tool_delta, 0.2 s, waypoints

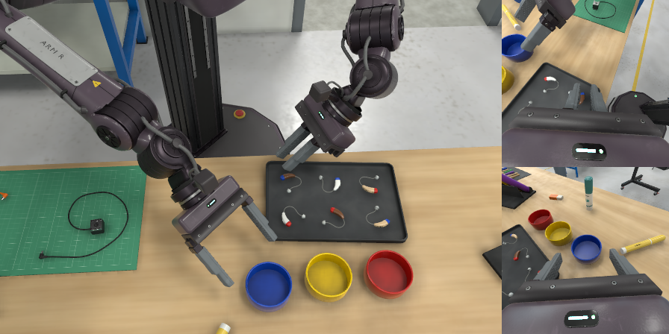R -3 641 286, 61 57 -55, -67 0 -74, 92. L 68 639 479, -65 71 -27, -38 0 93, 20. Camera 702, 0 81 58, 100 0 0

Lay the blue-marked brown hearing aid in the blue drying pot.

R498499501 L498500502
